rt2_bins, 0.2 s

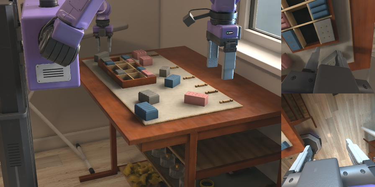R 476 -489 318, 0 0 -100, 0 -100 0, 94. L 304 571 85, 0 -1 -100, -97 26 0, 44. Base. Camera 46 -1490 679, 20 91 -37, 98 -21 -1

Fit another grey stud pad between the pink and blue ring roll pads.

0 128 128 128 128 128 128 0 127 149 128 127 128 79 135 128 128 128
